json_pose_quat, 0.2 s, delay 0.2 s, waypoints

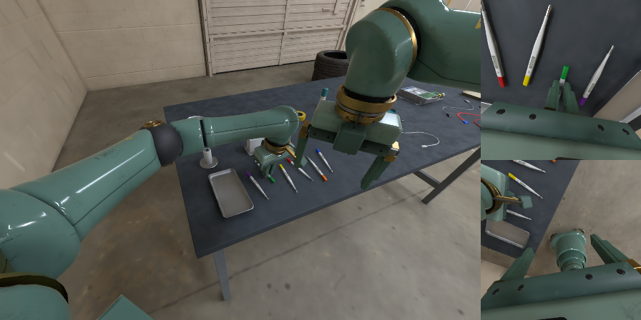R 475 -2 215, 0 0 -100, 0 -100 0, 110. L 605 153 15, 7 12 -99, -83 56 1, 8. Camera 178 37 471, 66 33 -68, 45 -89 0
{"right": {"position": [0.475, -0.002, 0.215], "rotation": [0.000, 1.000, 0.000, -0.001], "gripper": 0.110}, "left": {"position": [0.605, 0.153, 0.015], "rotation": [0.060, -0.467, 0.881, 0.036], "gripper": 0.008}}

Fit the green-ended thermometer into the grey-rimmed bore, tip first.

{"right": {"position": [0.475, -0.001, 0.215]}, "left": {"position": [0.604, 0.154, 0.029], "gripper": 0.000}}
